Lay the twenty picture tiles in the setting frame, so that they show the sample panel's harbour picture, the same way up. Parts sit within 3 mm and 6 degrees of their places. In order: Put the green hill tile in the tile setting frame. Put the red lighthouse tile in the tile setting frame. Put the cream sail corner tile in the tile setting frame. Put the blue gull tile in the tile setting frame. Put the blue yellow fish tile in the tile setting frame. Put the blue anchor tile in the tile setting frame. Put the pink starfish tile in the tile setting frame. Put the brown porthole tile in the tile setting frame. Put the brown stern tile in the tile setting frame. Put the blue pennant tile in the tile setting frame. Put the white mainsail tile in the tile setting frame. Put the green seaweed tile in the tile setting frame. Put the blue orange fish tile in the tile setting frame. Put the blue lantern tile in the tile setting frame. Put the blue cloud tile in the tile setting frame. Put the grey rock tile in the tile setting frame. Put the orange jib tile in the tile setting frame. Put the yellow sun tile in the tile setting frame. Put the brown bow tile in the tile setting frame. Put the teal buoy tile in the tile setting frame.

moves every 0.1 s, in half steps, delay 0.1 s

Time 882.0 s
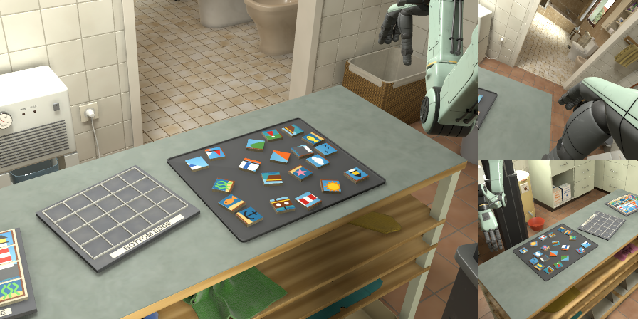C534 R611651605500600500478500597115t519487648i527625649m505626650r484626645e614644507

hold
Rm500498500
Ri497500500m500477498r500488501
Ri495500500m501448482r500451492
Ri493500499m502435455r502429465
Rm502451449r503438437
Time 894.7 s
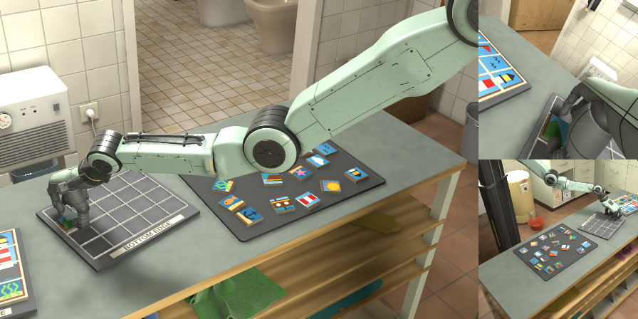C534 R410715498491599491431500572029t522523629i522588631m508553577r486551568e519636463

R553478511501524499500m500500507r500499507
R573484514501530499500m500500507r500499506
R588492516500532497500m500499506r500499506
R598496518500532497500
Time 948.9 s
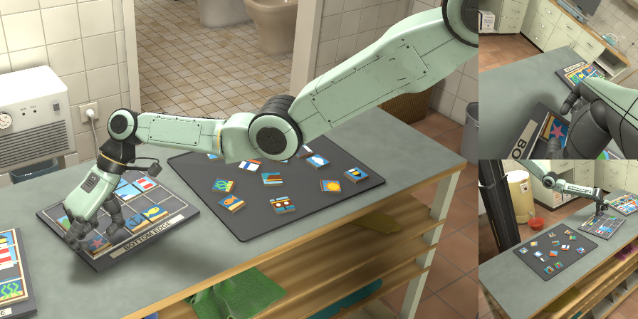C534 R430714479503600496428500430029t521523629i522589631m508553580r487550571e524637473

R563486524500508500500m500500506r500499505
R577492530500510500500m500499505
R588494536500510500500m500500503
R593498539501510499500m500500502r500500501
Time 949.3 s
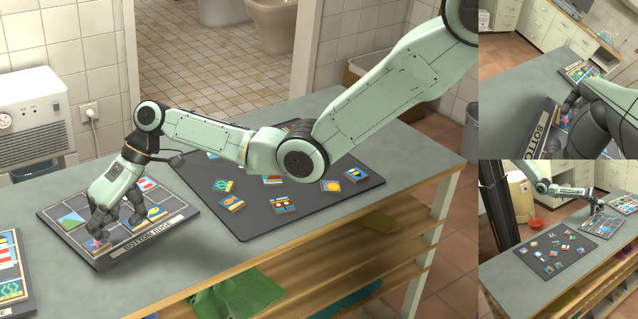C534 R443710484502600497424499435030t521522629i522590631m508553588r487548579e539648470

R595502538501510499500
R593502536501508499500
R592502538501508499500
R593502539501510499500
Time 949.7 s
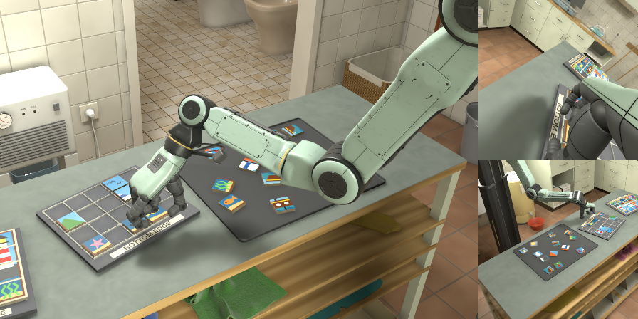C534 R464710492501600498419499441030t521522629i522590631m508553590r487548580e556657467

R595502538501510499500
R592502538500510500500
R592502538499510499500
R593502539500510497500
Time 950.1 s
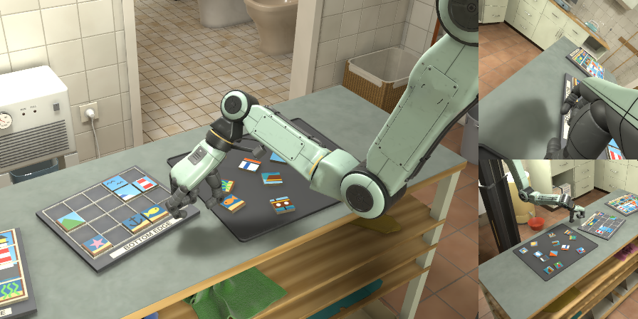C534 R484710500500600498415499448030t521522629i522590631m508553590r487548580e570661463

R593502539503510497500
R595502538501510499500
R595502538501510499500
R593506539501510499500
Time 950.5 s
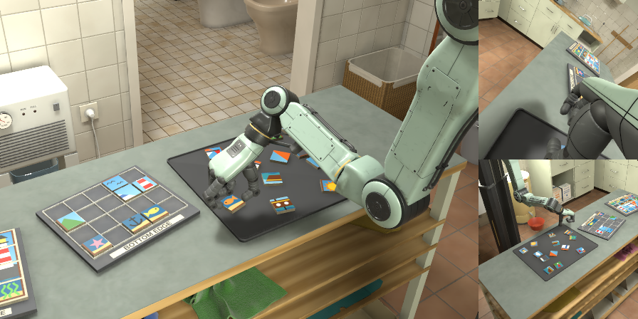C534 R505710509500600499411499455030t521522629i522590631m508553590r487548580e579664458

R592510538501510499500
R584516535500510497500
R572522531502508496500
R556526522503506497500
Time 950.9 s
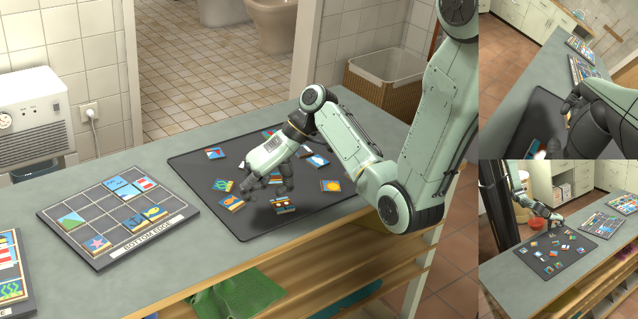C534 R525712516499600499408499462030t521522629i522590631m508553590r487548580e585664455

R538528514501506499500
R519526509
R506522503
R500518500
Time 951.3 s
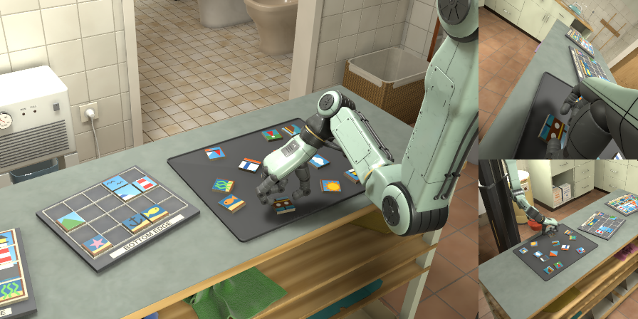C534 R534717520499600500406499466030t521522629i522590631m508553590r487548580e586664454

R500512500
R500506500
R500502500
hold
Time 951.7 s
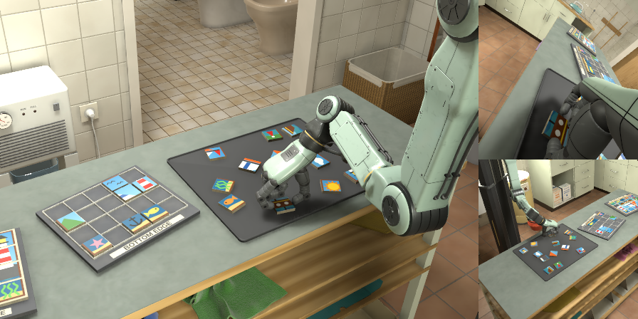C534 R534720520500600500406500466030t521522629i522590631m508553590r487548580e586664453

hold
Rt501503500i500497500
R501500499t501505500i500495500
hold
Ri500495500
Rt500501499i500498499
R500498500t500504498i501495498m500500498r500501498
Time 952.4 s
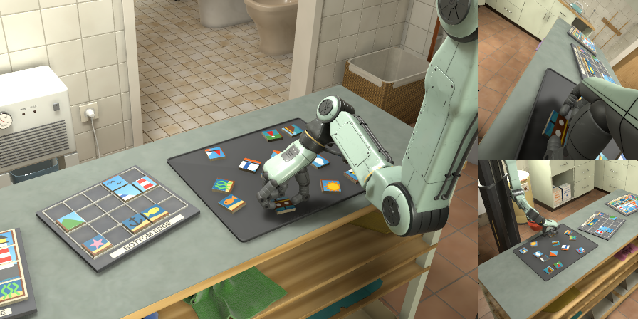C534 R534720520500600500406500466025t522525630i522586631m508553590r487548580e586664453

R500488500t500508497i501493497m500499496r500500496
R497474500t500509497i501492497
R486466497500498500500i502491497m500500496r500500496
R468466494500496500500m500500496r500500497
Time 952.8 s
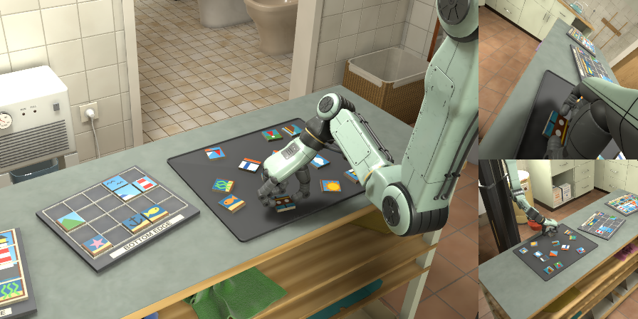C534 R534717520500600500406500466024t522525629i522586631m508552586r487548576e586664453

R447472492500492500500m500500496r500500497
R428478490500488500500t501509498m500500496r500501497
R410486488500486500500
R400492486499488501500m500500496r500501497
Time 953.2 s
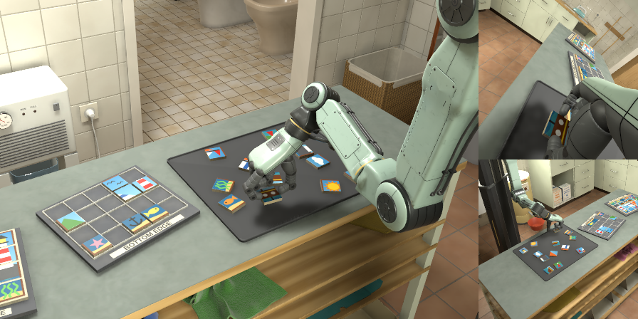C534 R523711518500600501408501460024t522526629i523586631m508552582r487549573e583664457

R396496484499488501500
R396498484500488503500m500500497r500501497
R394500486500488503500
R394500486500488503500m500501498r500501498
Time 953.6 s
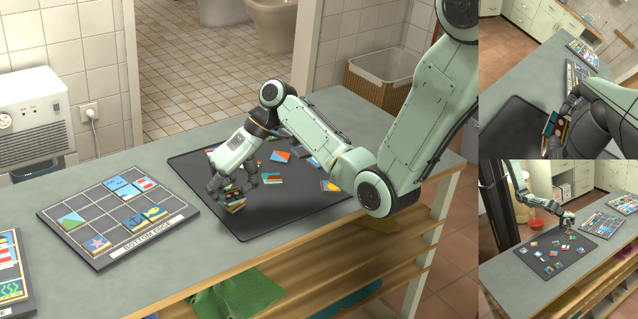C534 R500710515501600500413501451024t522525629i523586631m508552578r487550570e574662465

R394500486500488503500
R396500484500488503500
R396498484501490501500
R396498484501490501500
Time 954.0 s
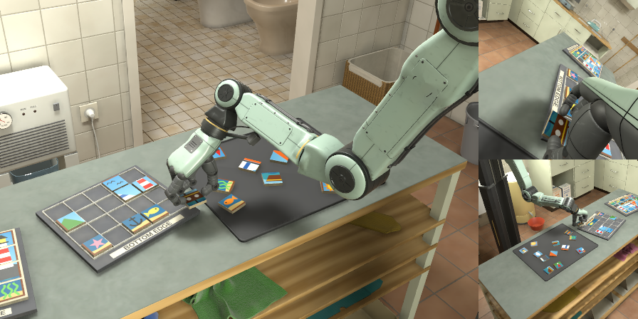C534 R477710512501600500418501443025t522525629i523586631m508553576r487551568e560656473

R397502486500488503500
R401504487500488503500
R414506489500490503500
R427510491500490503500
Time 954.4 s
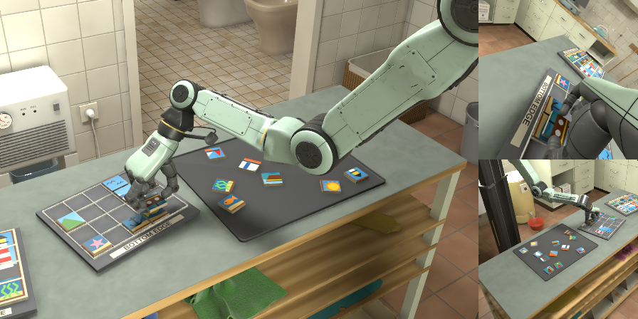C534 R454711508501600500423501436025t522525629i523586631m508553576r487551568e542646480

R442510493500490503500
R455510495501492501500
R473510497501496501500
R489506500
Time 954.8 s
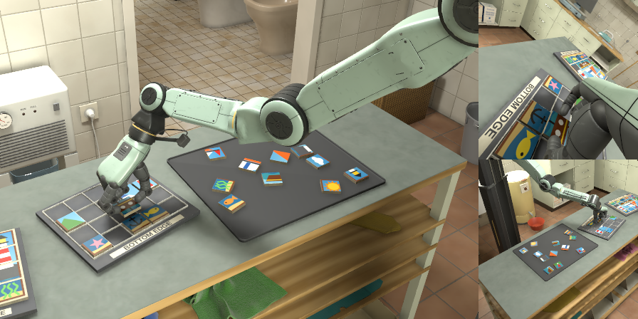C534 R440713506501600500428500430025t522525629i523586631m508553576r487551568e528634485

hold
hold
hold
hold
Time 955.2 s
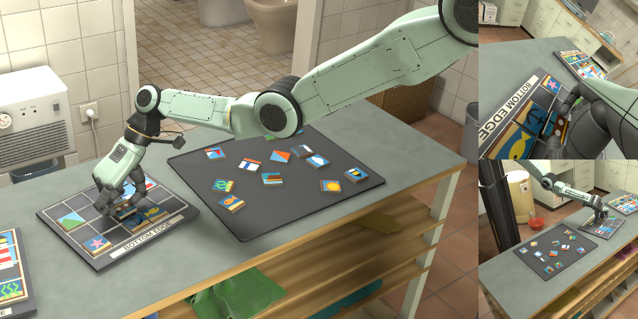C534 R439714506500600500429500430025t522525629i523586631m508553576r487551568e526632486

R499510501
R499520501500502500500
R499518501
R500512500
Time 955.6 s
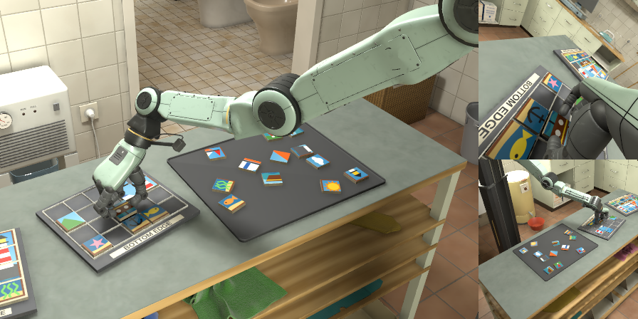C534 R439716506500600500428500430025t522525629i523586631m508553576r487551568e525631487

hold
hold
hold
hold
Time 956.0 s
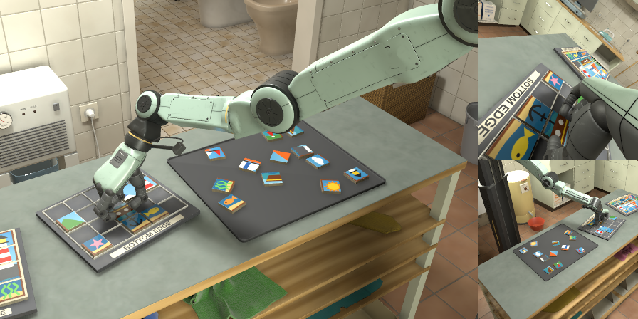C534 R439718506500600500428500431025t522525629i523586631m508553576r487551568e524630487

Rt500505499i500495499
R500498500t500501500i500499500
Rt500499500i500501500
R500498500
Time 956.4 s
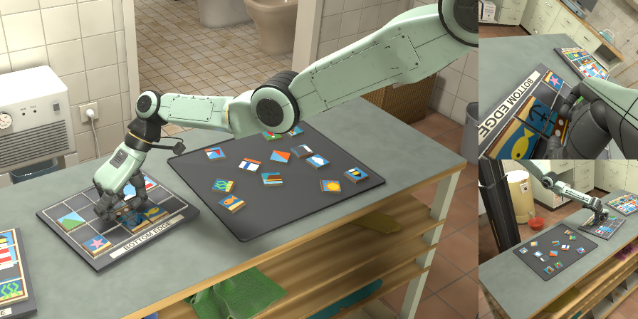C534 R439718506500600500428500431025t522525630i523586631m508553576r487551568e524630487

R500490500t500498500i500502500
R501480501t499497500i499504500m500499505r500499504
R514476506499504499500m500499507r500498507
R529476514497508497500t500499499m500501509r500497508
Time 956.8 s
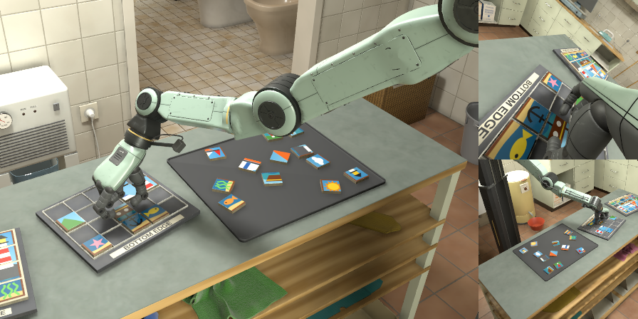C534 R439715507500600500428500431028t522523630i523588631m508553577r487551568e526632486

R551480523496514496500t500500499m500500508r500499507
R571484533495518494500i500500499m500500506r500500505
R588492539493518495500m500499504
R594496544493518495500m500500502r500500502
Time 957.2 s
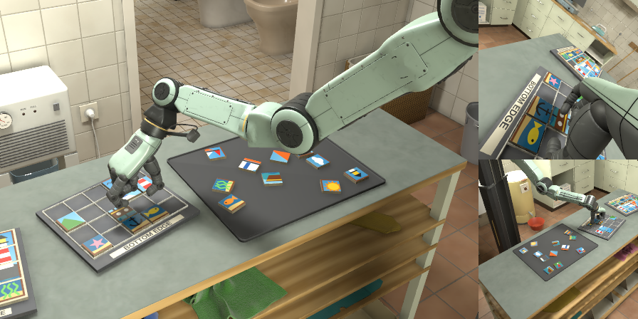C534 R449711511503600498421500438030t522522629i522590631m508552587r487548577e537641484

R599498545493518495500
R600500547493518495500
R600502547495518494500
R600502547495518494500
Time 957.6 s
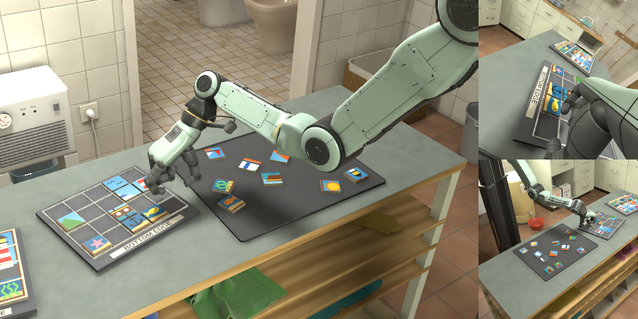C534 R471710521504600492414499450030t522522629i522590630m508552589r487548579e552650483

R600502547493518495500
R600502547493518495500
R600502547493518495500
R600502547493518495500
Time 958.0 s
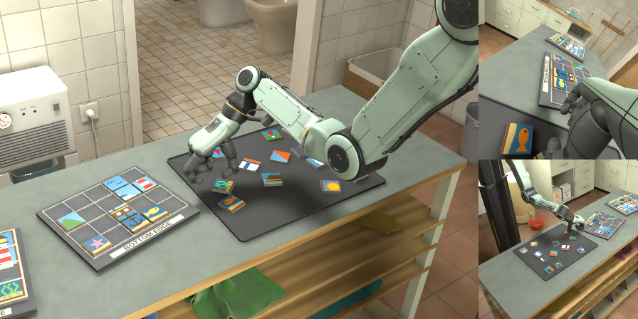C534 R493710531505599487407499462030t522522629i522590630m508552589r487548579e564654483

R600506547493518495500
R599512545493518495500
R590516542493518495500
R578522537494516497500
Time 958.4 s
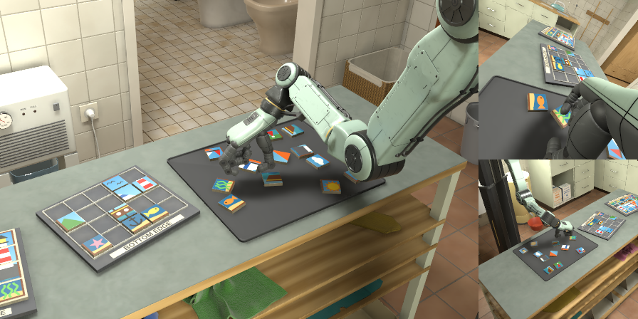C534 R515711540504598481403500476030t522522629i522590630m508552589r487548579e573656484

R555526528496514498500
R536526518496510498500
R519524509
R506522503500502497500
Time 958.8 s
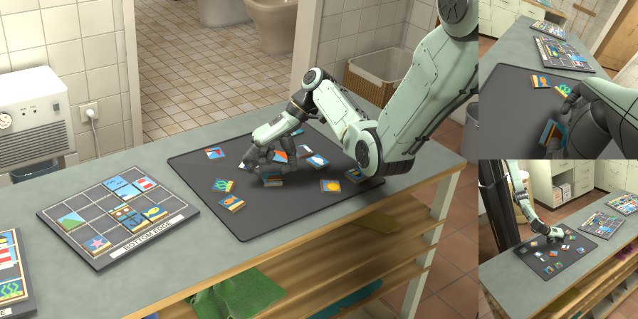C534 R528716546503597476401499487030t522522629i522590630m508552589r487548579e578655486

R500518500
R499512499
hold
hold
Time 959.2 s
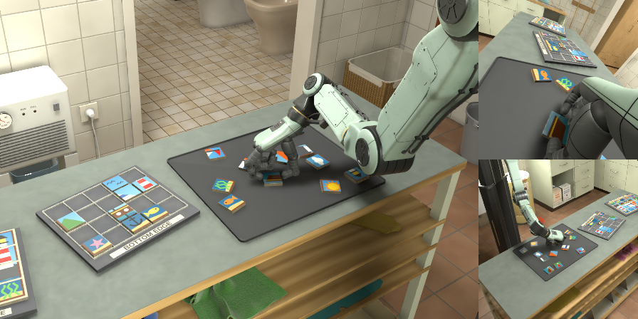C534 R529720547503597476401500488030t522522629i522590630m508552589r487548579e578655487

R500500500
hold
Rt500502500i500498500
R500500497t500505500i500495500
hold
Rt501504500i501495500
